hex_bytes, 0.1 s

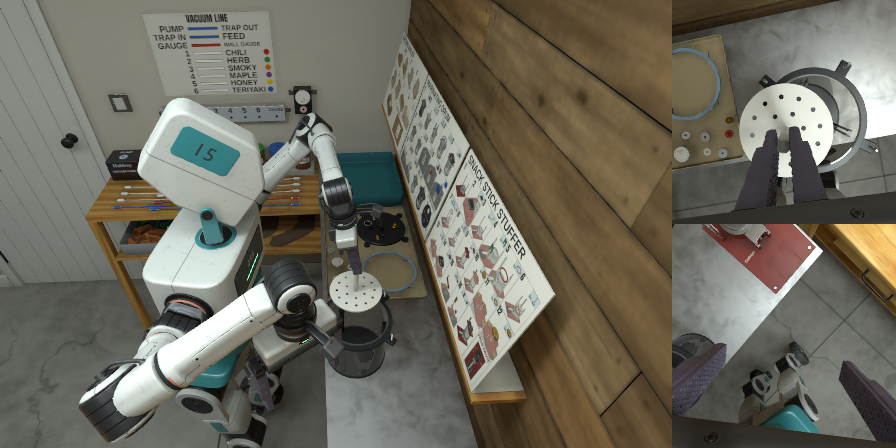R -67 703 378, 0 100 0, -81 0 -58, 128. L 51 816 761, 20 98 1, 0 1 -100, 13. Base. Camera 1997, 0 66 75, 100 1 0

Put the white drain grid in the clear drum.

8008008008008008000007EA8B181380180780AFF2800800800
